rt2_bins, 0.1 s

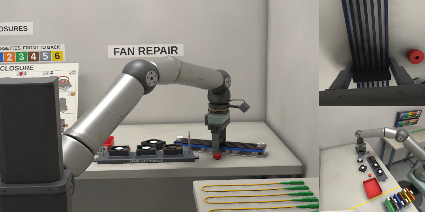R 525 -463 13, 0 0 -100, -93 38 0, 72. Camera -1164 -250 501, 98 -1 -20, -2 -100 -2

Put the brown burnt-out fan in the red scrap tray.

0 128 128 133 128 128 128 89
